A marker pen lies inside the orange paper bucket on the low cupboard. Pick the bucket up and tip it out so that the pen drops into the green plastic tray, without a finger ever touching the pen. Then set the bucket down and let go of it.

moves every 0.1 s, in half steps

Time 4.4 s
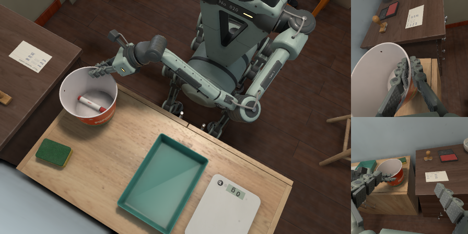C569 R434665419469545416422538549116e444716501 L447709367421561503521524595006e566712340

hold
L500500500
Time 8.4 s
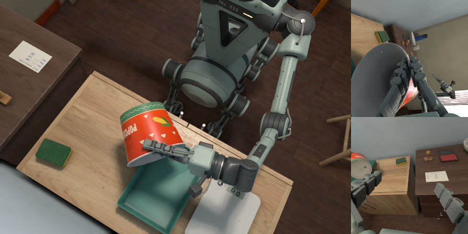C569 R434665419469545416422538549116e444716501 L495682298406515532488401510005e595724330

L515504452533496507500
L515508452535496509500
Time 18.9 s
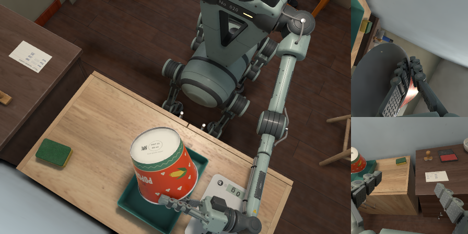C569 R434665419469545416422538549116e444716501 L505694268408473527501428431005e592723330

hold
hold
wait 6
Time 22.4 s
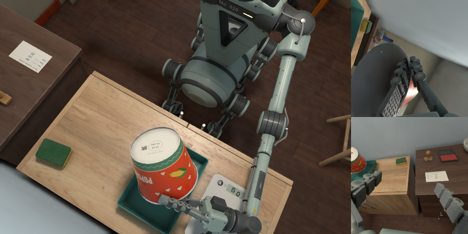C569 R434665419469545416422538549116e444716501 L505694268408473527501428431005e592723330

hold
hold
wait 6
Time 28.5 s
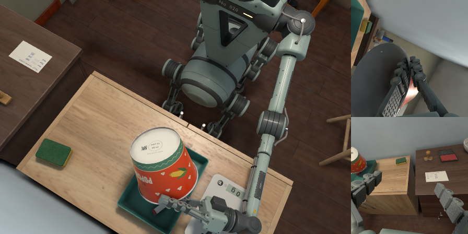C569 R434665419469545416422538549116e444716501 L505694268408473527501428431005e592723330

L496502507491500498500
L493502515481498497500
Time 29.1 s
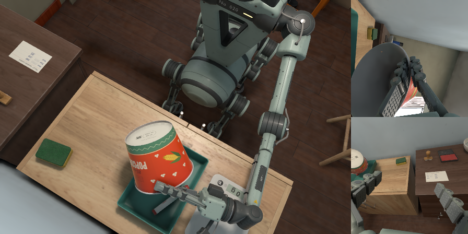C569 R434665419469545416422538549116e444716501 L501689276406486530499410456005e594726331

L485472545464500493500e499502502
L484474547464500493500
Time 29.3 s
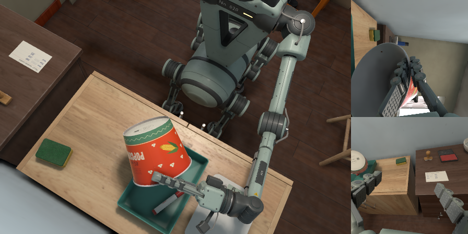C569 R434665419469545416422538549116e444716501 L500686282405493531496405469005e593726331

L485480548463500494500
L485482548463502494500
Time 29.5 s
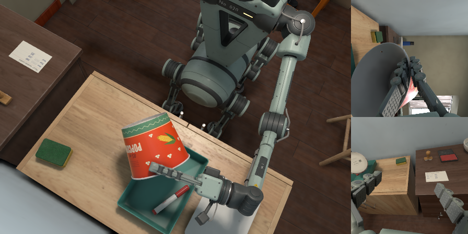C569 R434665419469545416422538549116e444716501 L498684287405500532494402483005e594726331

L484486549464502493500
L485488551465504491500
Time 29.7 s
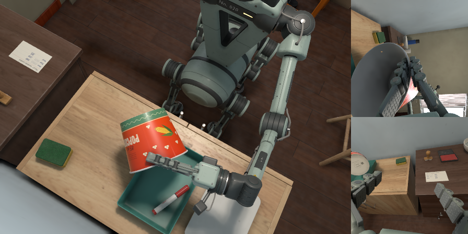C569 R434665419469545416422538549116e444716501 L496683292406508532491400497005e595726330

L484494552465504491500
L484496552462506491500
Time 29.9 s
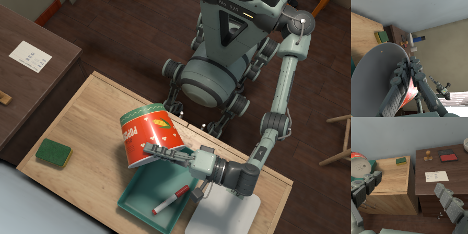C569 R434665419469545416422538549116e444716501 L494682298406516532487401511005e595725330

L486492554464506493500
L487488552464506493500
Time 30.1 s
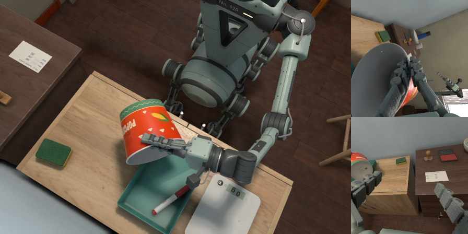C569 R434665419469545416422538549116e444716501 L493681304408523531485404525005e595724329

L487482552464508493500
L490476552465510491500
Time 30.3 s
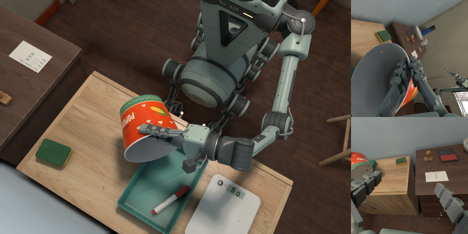C569 R434665419469545416422538549116e444716501 L491679310409530530483409539005e595721329

L492474552465510491500
L494476550464510493500e487468497
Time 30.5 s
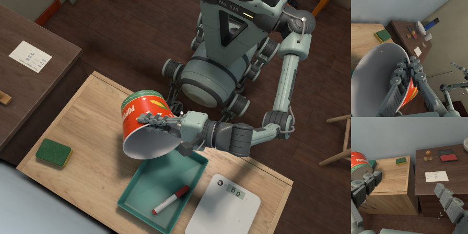C569 R434665419469545416422538549116e444716501 L490676315412537529481416552005e594717328

L497482550466512494500e484476500
L499486547466512494500e491474498
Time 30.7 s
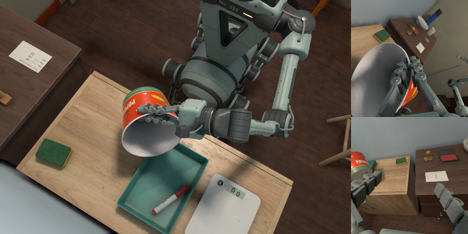C569 R434666419469545416422538550116e444716501 L490674321414543527482424563005e592714328

L502488544464512496500
L503492542466514497500
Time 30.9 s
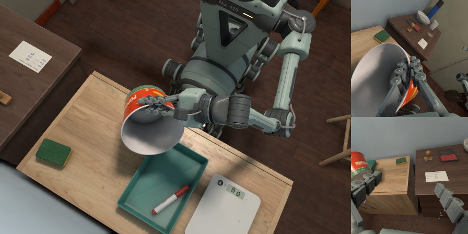C569 R434665419469545416422538549116e444716501 L490673326416548525484434574005e592711328

L499496544466514497500
L489500546466514497500
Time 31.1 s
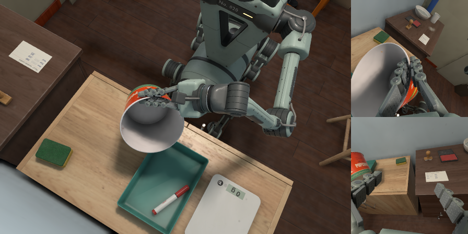C569 R434665419469545416422538549116e444716501 L490673331418552522487445583005e592709327

L462504557466514497500
L435508566466516497500
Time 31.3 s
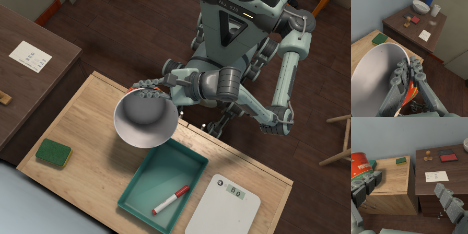C569 R434665419469545416422538550116e444716501 L485674337420556520492457590005e589706328

L423512568466516500500
L425516565467514501500
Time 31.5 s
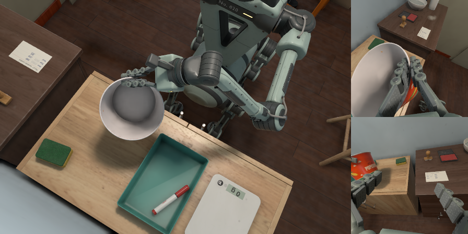C569 R434665419469545416422538550116e444716501 L476675345421559517497469595005e583703330

L429520561466514502500e448488524
L431524559466516502500e449490525
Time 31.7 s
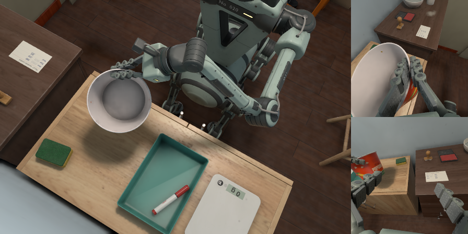C569 R434665419469545416422538550116e444716501 L468678351422561514503482598005e577701333

L432532557466516502500e455494525
L436540553466514502500e457502526
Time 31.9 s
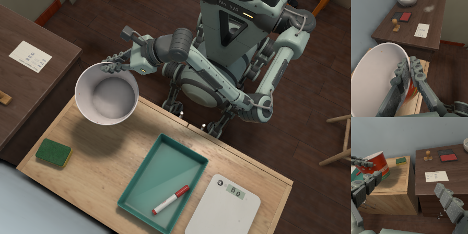C569 R434665419469545416422538550116e444716501 L461682357422562510509495599005e572700335

L437556549466514505500e466510521
L441570544466514505500e474520517
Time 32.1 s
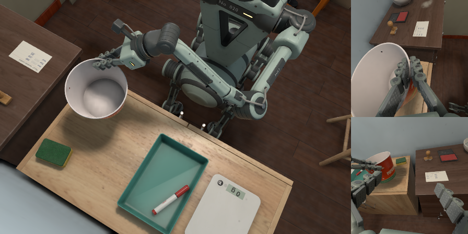C569 R434665419469545416422538550116e444716501 L454688363422562506514508599005e567701338

L453582533470514504500e483536514
L465586525478512504500
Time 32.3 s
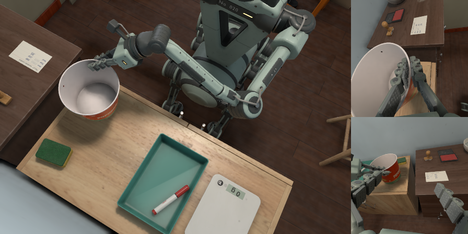C569 R434665419469545416422538550116e444716501 L449697366421561504519519596005e565704340

L481574513486506504500
L496556505
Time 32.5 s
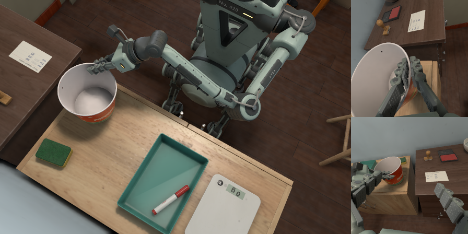C569 R434665419469545416422538549116e444716501 L447705367420560502520524595005e565709340

L500536500
L501522498
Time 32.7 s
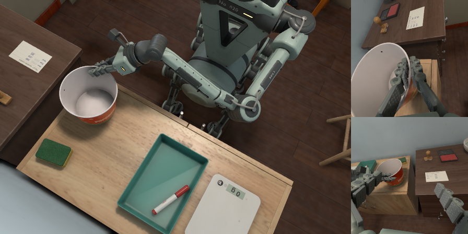C569 R434665419469545416422538549116e444716501 L447708367420560502521523595005e566712340

L501508498498500499500
hold
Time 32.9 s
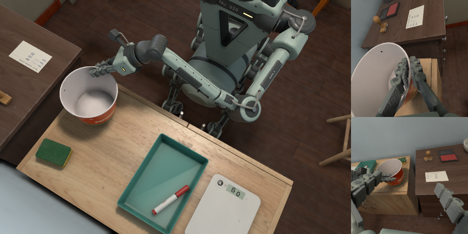C569 R434665419469545416422538549116e444716501 L448709367420561502521524595005e566712340

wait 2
L500502500502500501520
hold
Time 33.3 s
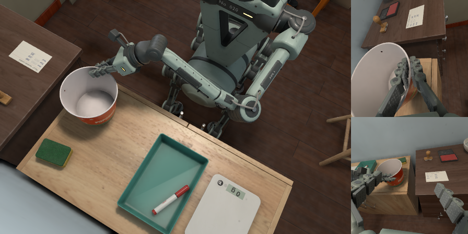C569 R434665419469545416422538549116e444716501 L448709367420561502521524595005e566712340

hold
hold
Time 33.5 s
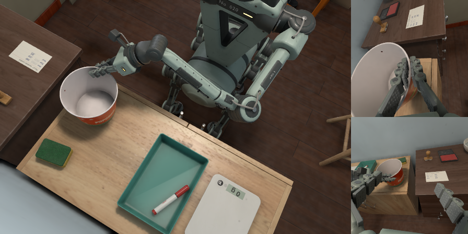C569 R434665419469545416422538549116e444716501 L448709367420561502521524595009e566712340

hold
hold
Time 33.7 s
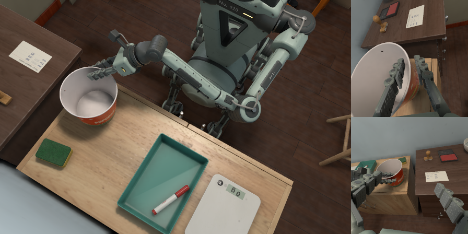C569 R434665419469545416422538549116e444716501 L448709367420560502521524595026e567712340

hold
hold
L506490500500500500520
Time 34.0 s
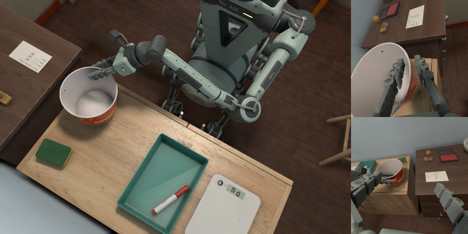C569 R434665419469545416422538549116e444716501 L448709367420560502521524595026e567712340

L517474496
L532456493500500500536
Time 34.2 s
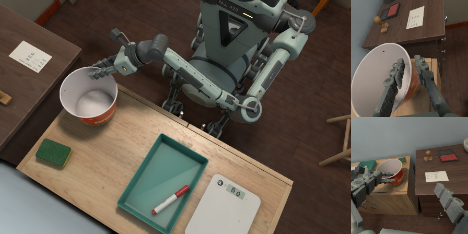C569 R434665419469545416422538549116e444716501 L449706367420560502521524595026e567711339

L546444490
L557438486500500500540
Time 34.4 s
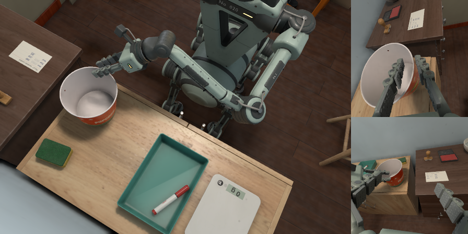C569 R434665419469545416422538549116e444717501 L454700366420560502520524595032e570708337

L563440485500500500540
L560450486500500497540
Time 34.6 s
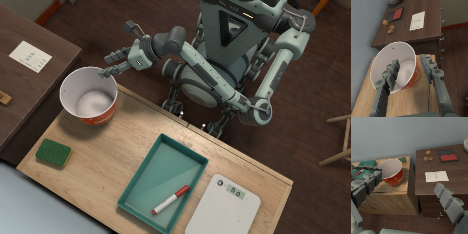C569 R434665419469545416422538549116e444717501 L461693364420560502520524595058e574705334

L550464488500500497535
L533480492
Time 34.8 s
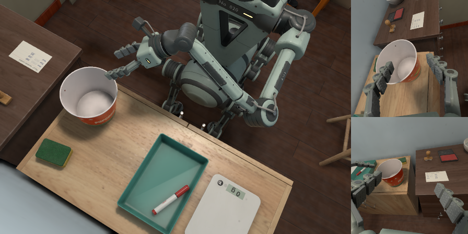C569 R434665419469545416422538549116e444717501 L467689363420561502520524595086e577703333

hold
L501500498
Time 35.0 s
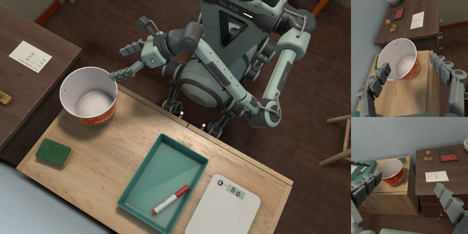C569 R434665419469545416422538549116e444717501 L469688363420561502520524595092e578703332

hold
hold
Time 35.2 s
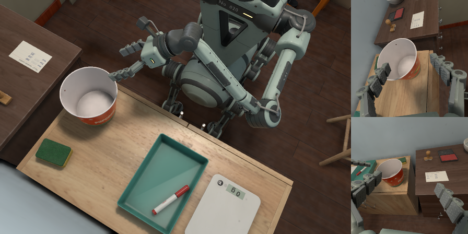C569 R434665419469545416422538549116e444716501 L469688362421561502521524595093e578703332

hold
hold
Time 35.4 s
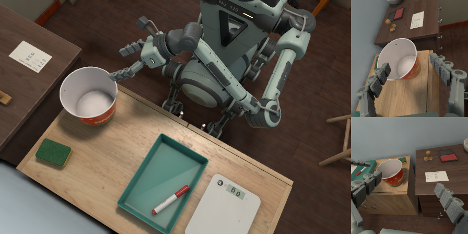C569 R434665419469545416422538549116e444716501 L469688363421561502521524595092e578703332

hold
hold
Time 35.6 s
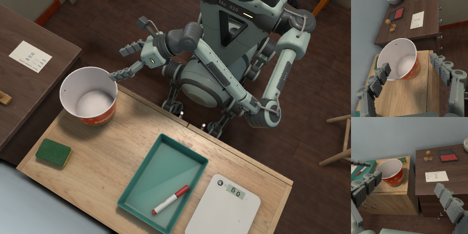C569 R434665419469545416422538549116e444716501 L469688363421561502521524595092e578703332

hold
hold
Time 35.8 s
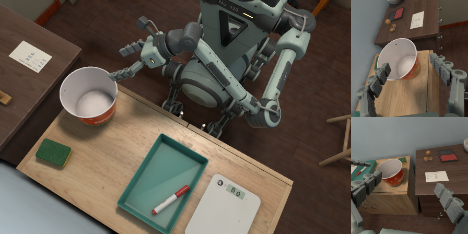C569 R434665419469545416422538549116e444716501 L469688363421561502521524595092e578703332

done
